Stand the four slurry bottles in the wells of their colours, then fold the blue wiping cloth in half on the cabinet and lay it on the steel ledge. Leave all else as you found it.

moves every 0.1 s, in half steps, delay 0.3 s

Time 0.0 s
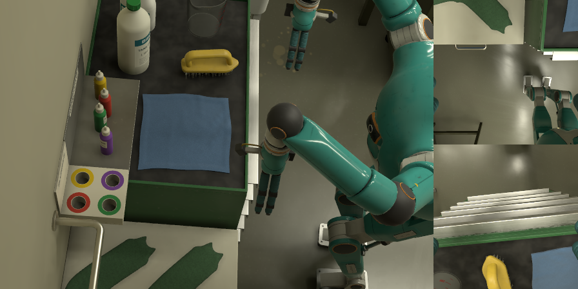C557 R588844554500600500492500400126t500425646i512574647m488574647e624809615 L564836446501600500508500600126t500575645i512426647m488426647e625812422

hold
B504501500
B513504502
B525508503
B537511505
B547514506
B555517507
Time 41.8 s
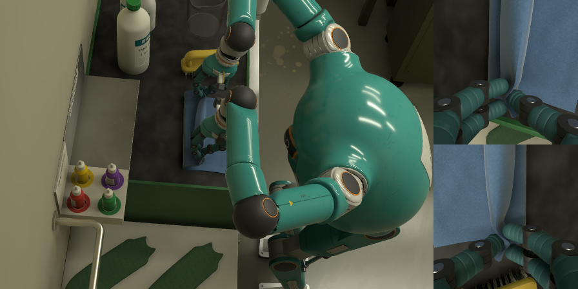C557 R533879535468595499405468497000t500490646i512506647m488506647e558821611 L532880488468595499595532503000t500509645i512494647m488494647e555820415

hold
L500500500
Lt500485493i500512494
Rt500509495i500495497m500494496 Lt500492495i500505496m500506496
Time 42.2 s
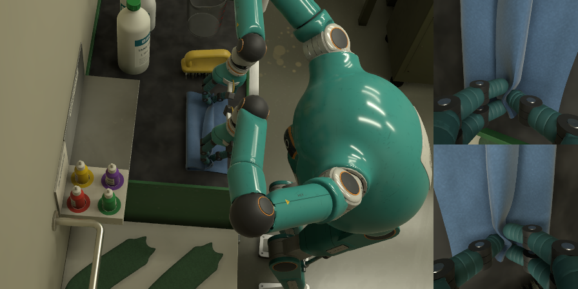C557 R538886536466594499406466497000t500490646i512506647m488506647e557822611 L537887489466594499594534503000t500509645i512494647m488494647e553820416

R500500500498500501500t500495498i500508499m500508499 Lt500505499i500492499m500492499
Rt500486500i500517500m500517500 Lt500515500i500483499m500483499
Rt500485500i500519500m500518500 Lt500517501i500482500m500481500
Rt500488501
Rt500495500i500506500m500506500 Lt500505501i500494501m500494501
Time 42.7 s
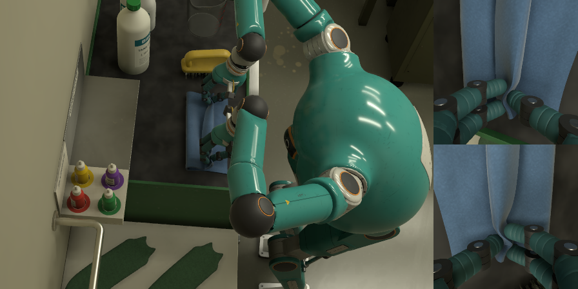C557 R538886536465594499406465497003t500488645i512508646m488509646e557822611 L537887489466594499594534503002t500511644i512491646m488492646e553821416

Lt500501500
R500498500 L500498500
R503482500 L503482500e512486498
R506462501502500499500 L506462501
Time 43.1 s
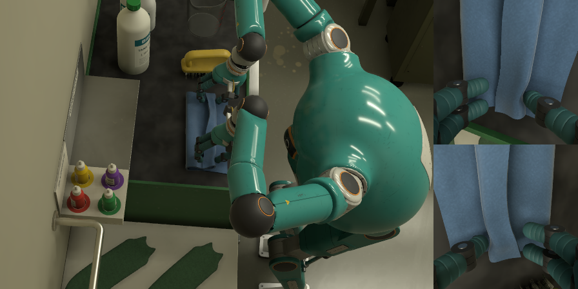C557 R538886536465594499406465497032t500475645i512524646m488524646e557822611 L537887489466594499594534503033t500526646i512476647m488476647e553821416

R503448500501500494500e516480500 L504446499501500494500
R493446498500500487500e513482500 L496446498501500489500
R473468499501500479500 L477468500501500479500
R456494500500500472500 L463492499500500472500
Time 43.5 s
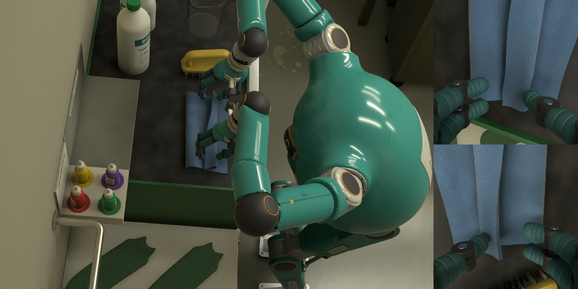C557 R538882536466594499406466497032t500475645i512524646m488524647e559821611 L537883489466594499594534503033t500525645i512476647m488476647e555818415

R449510500500500469500 L455508498500500469500
R449512500500500469500 L455512498500500472500
R460512499501500476500 L465512498501500476500
R473510499500500484500 L476508499501500482500
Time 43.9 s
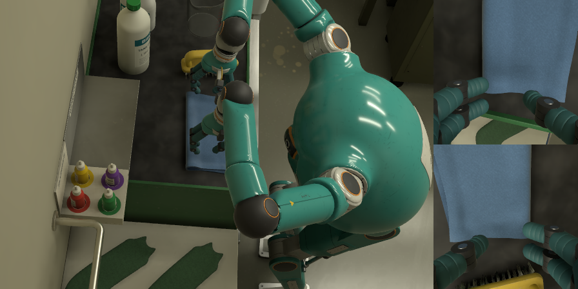C557 R532875536483599499402483497032t500475645i512524646m488524647e558820610 L533876488483599500598517503033t500525645i512476647m488476647e555819415

R484504500501500492500 L487504500
R496502501
hold
L500500500500500500500
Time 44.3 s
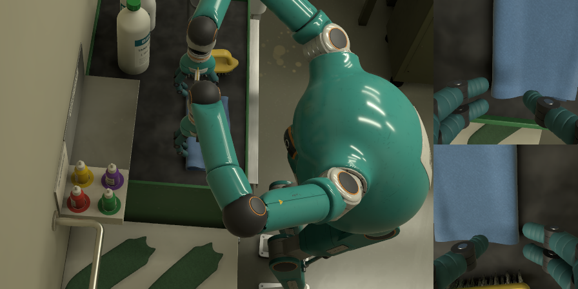C557 R525877535499600500400499497032t500475645i512524646m488524647e552825605 L526878488500600500600500503033t500525645i512476647m488476647e550824417

hold
R500504500 L500504500
R500526503 L500526497
R499548506 L499550496
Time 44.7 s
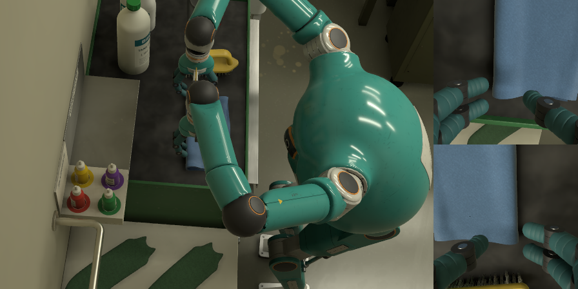C557 R525877535500600500400500497032t500475645i512524646m488524647e552825605 L526878488500600500600500503033t500525645i512476647m488476647e550824418

R498558504 L499558496
R500552503 L499552498
R501534502 L500534500
R500516500 L503516500
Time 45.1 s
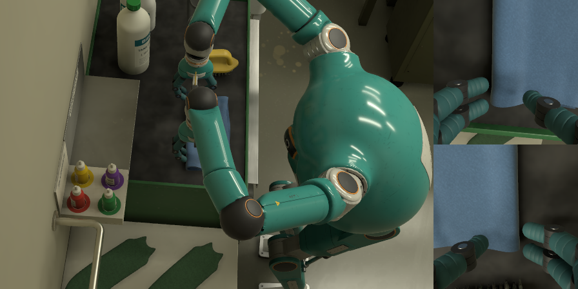C557 R525882536500600500400500497032t500475645i512524646m488524647e551828606 L526883488500600500600500503033t500525645i512476647m488476647e549826417

R500508500 L500508500
hold
Rt500499501
L500504500
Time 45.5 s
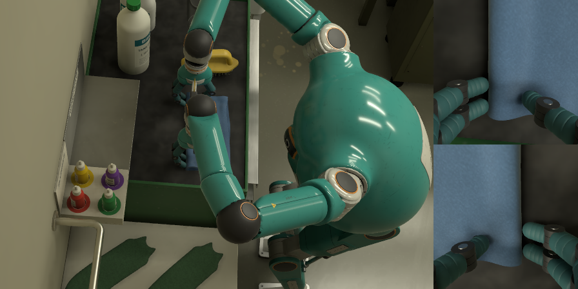C557 R525890536500600500400500497031t500476645i512524646m488524647e550831607 L526891488500600500600500503031t500524645i512476647m488476647e547829416

hold
Lt500502502
Rt500498501 Lt500503502
hold
Rt500502501i500497500m500496500 L497506500t500498501i500505500m500505500
Rt500504501i500496501m500495500 Lt500496501i500506500m500506500
Lt500495500
Rt500505500i500496500m500495500 Lt500494500i500506500m500506500
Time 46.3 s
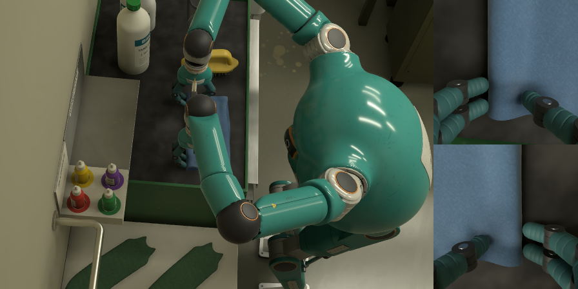C557 R525890536500600500400500497031t500476645i512524646m488524647e549831607 L526891488500600500600500503031t500524645i512476647m488476647e547830416

Rt500505500i500494500m500495500 Lt500494500i500506500m500506500
Rt500505500i500494500m500495500 Li500506500m500506500
Rt500505500i500495500m500495500 L497506500t500498500i500506500m500506500
Rt500505500i500494500m500495500 Lt500501500i500506499m500506499
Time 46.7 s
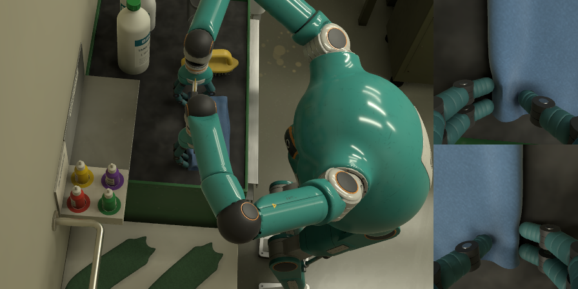C557 R525890536500600500400500497024t500479646i512521647m488520647e550831607 L526890488500600500600500503022t500520646i512481647m488482647e547830416

Rt500505500i500494500m500495500 Li500507499m500506499
Rt500505500i500494500m500495500 Li500506499m500506499
Rt500499500i500494499m500495500 Li500506500m500505500
Ri500493499m500495500 Li500505500m500505500
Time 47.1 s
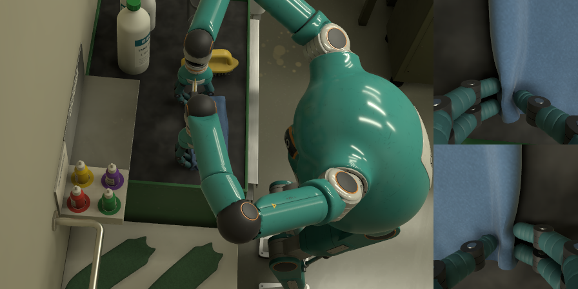C557 R525890536500600500400500497013t500484645i512515647m488514647e550831607 L526891488500600500600500503012t500517645i512488647m488488647e547830416

Rm500494500 Li500506500m500505500
Ri500494500m500494500 Li500507499m500506499
Ri500494500m500494500 Lm500507499
Ri500494499m500493499 Lt500495498i500506497m500506497
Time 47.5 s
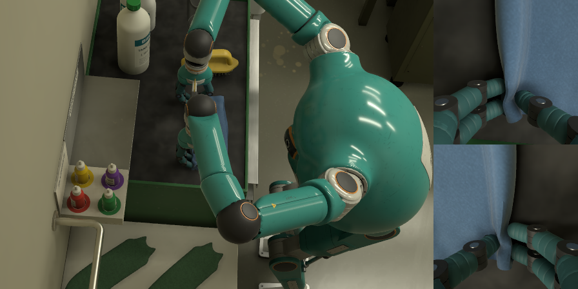C557 R525890536500600500400500497007t500485645i512509647m488509647e550831607 L526891488500600500600500503008t500518645i512493647m488492647e547830416

Rt500502500i500496498m500496498 Lt500488496i500509495m500509495
Rt500508497i500492496m500492496 Lt500484494i500513493m500512493
Rt500514495i500488494m500488494
Rt500515494i500487494m500487494 Li500511495m500510495
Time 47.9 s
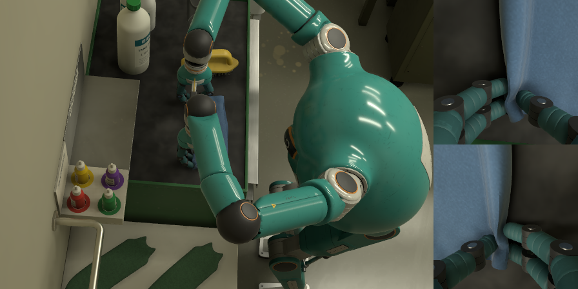C557 R524890536500600500400500497004t500484645i512505648m488505648e550831607 L526891488500600500600500503005t500518645i512497647m488497647e547830416

R496504501t500515494m500487494 L494502499
R480492501501500507500 L477490500499500508500
R460476501500500516500 L458474498500500516500
R447460501499502521500 L443460500499502521500
R442452501502502524500 L436452500499502524500
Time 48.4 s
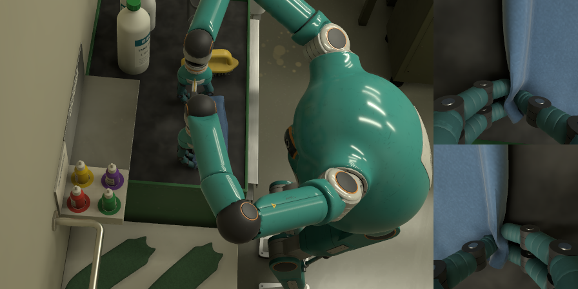C557 R525890536500600500400500497001t500485645i512504646m488504647e549831607 L526891488500600500600500503002t500516645i512498646m488498646e547830416

R439450501500502526500 L433450500499502524500e504480512
R436450503500502526500 L430450500500502526500
R433458503500500526500 L429458501500502526500
R427468502500500526500e500490487 L423468500499502527500
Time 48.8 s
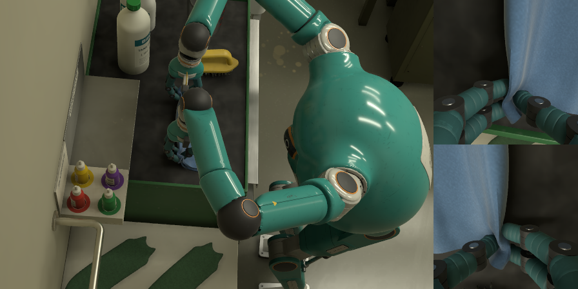C557 R514882536486599500401486498001t500485645i512504647m488504647e550829605 L514883488486599500599514502001t500516645i512498646m488498646e547828418

R423484500500502526500e497494487 L420484500499502527500
R419498501500502526500 L418498500500502526500
R417510503502502524500 L418510500500502523500
R417520503500502523500 L418520500500502523500
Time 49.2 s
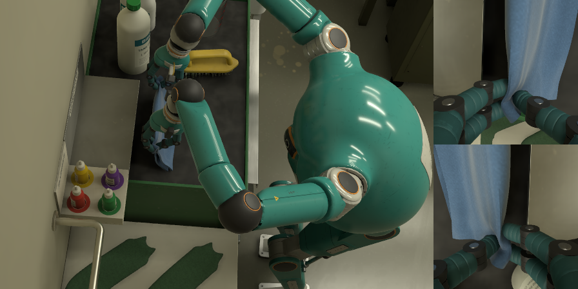C557 R499873536468595499405468499001t500486644i512504647m488504647e550826603 L498874488468595500595532501001t500515645i512498646m488497646e547825420

R422524502501502520500 L420524500499502521500e484518513
R429524501499502518500 L428524499499502518500e487514513
R437526502501502514500 L438522499501502514500
R448526503500502510500 L448524499500502510500
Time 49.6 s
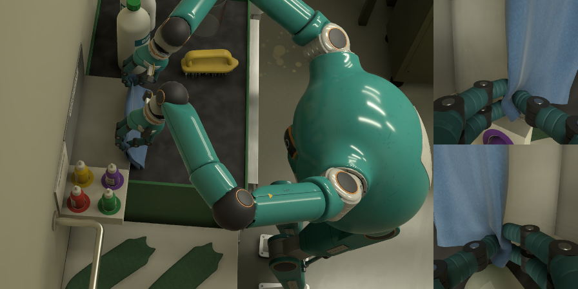C557 R483873536454589500411454500001t500486644i512504647m488505648e547829600 L482874488454589500589546500000t500515644i512498646m488497646e544828423

R457524501501502507500 L458524498501500507500
R464522500499500506500e490512488 L466522499501500504500
R478516502500500503500 L479514499
hold
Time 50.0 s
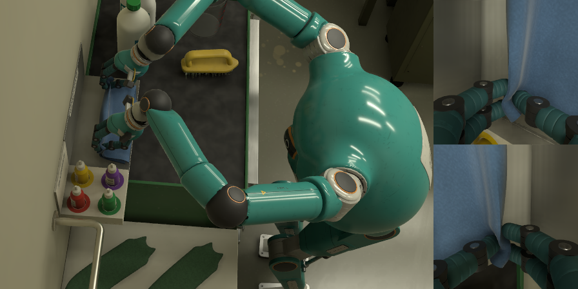C557 R467878536443582501418443502001t500487644i512504647m488505648e544833596 L465879488443582501582557498000t500515644i512498647m488497646e541832426

hold
hold
R498500501m500487493 L499500498
R496500501t500507497i500495496m500494495 L496500498t500493497i500503497m500503497
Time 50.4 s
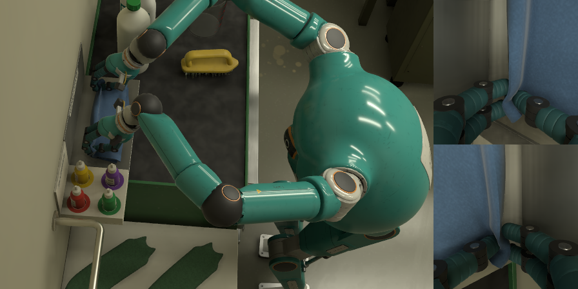C557 R461881536441581501419441502001t500487644i512504647m488505648e542835594 L461882488441581502581559498000t500515644i512498647m488497646e539834427

Rt500497500i500509499m500508498 L494498499t500502500i500490500m500490500
R496500501t500490501i500517499m500517499 Lt500509501i500482500m500482500
R496498501t500488502i500518500m500517500 L497498500t500510501i500480500m500481500
R497498500t500488502i500514500m500514500 L496498501t500510502i500484500
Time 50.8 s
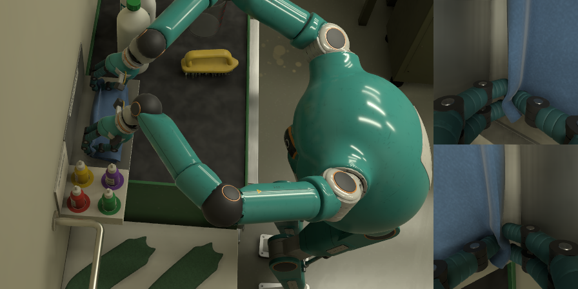C557 R461881536441581501419441502001t500487644i512505647m488506647e542835594 L460882488441581502581559499001t500515644i512496647m488496646e539834427

R499498498t500490501i500507500m500506500 Lt500508501i500493500m500493500
R496500498t500491501i500502500 L497500503m500498500
L496500501t500506501
R499498498 L497496500
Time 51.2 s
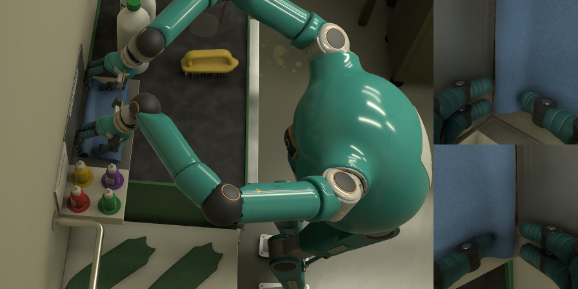C557 R460880536441581501419441502027t500479645i512523646m488523646e542835594 L459881488441581501581559498028t500523645i512477646m488478646e539834428

R504480499t500495502i500499500 L503480500
R512460498 L510458500t500503501
R523444500499500498500t500499501 L524442498499500498500t500500501
R536438500499500496500t500504499 L536436497499500496500t500497500
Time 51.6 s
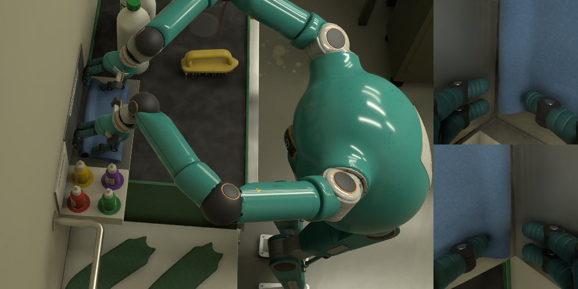C557 R460879536441581501419441502032t500474645i512524646m488523646e542835593 L459880488442581501581558498033t500526645i512476646m488477646e539834428

R557444500500500490500t500505499e522460508 L557444495500500490500t500496499
R575454501499500483500 L575454491499500483500
R587462502499500480500 L586462489499500480500
R592468503500500477500 L592466490500500477500t500499500
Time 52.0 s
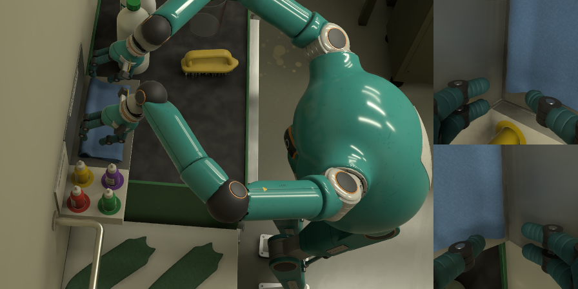C557 R465869536442582501418442502034t500472646i512523646m488523646e544830594 L464870488443582501582557498034t500527646i512477646m488477646e542829428

R595472503500500474500 L593468491498500476500e526474481
R591474504500500477500 L589470490500500477500e526474484
R578478501499502480500 L576476490499500480500e521480485
R560482501499502483500 L559482493499500483500
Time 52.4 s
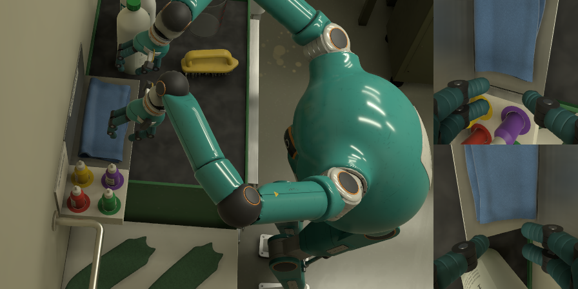C557 R483860537454589501411454502030t500475645i512523646m488523646e549824598 L482861486454589501589546498031t500525645i512477646m488477646e547824423

R531490500500500490500 L532490498
R508498501
hold
hold
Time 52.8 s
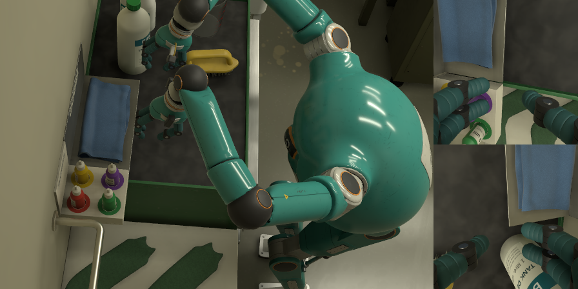C557 R500856538467594501406467503030t500475645i512523646m488523646e553820601 L499855484467595501595533497031t500524645i512477646m488477646e552819420

L500500500
hold
hold
hold
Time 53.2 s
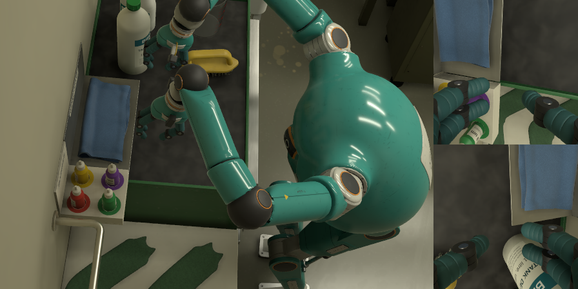C557 R502855538469595501405469502030t500475645i512523646m488523646e553819601 L500855484469595500595531498031t500524645i512477646m488477646e552819420

hold
hold
hold
hold
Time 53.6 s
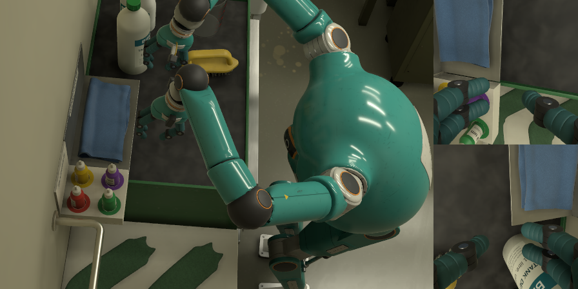C557 R501855538469595501405469502030t500475645i512523646m488523646e553819601 L500855484469595500595531498031t500524645i512477646m488477646e552819420

hold
hold
hold
hold
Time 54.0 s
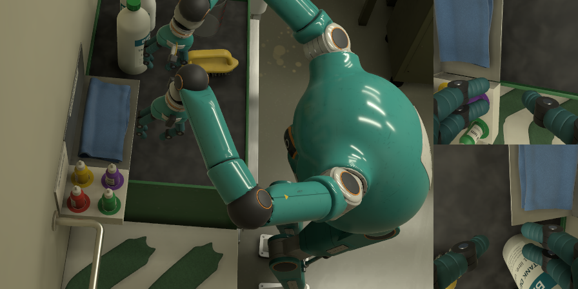C557 R501855538469595501405469502030t500475645i512523646m488523646e553819601 L500855484469595500595531498031t500524645i512477646m488477646e552819420

done
